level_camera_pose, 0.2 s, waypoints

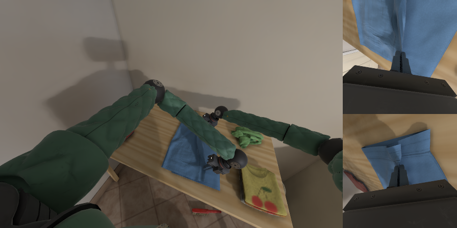R 239 709 659, -47 86 19, 80 51 -31, 3. L 198 699 316, -48 86 18, 80 51 -31, 3. Base. Camera 1553, 0 66 75, 100 0 0
R560677415453586519580551469003 L550675329452586518580551469003 B500500500

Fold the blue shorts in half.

R562682414451585520579553470004 L554682327451585518580552469006
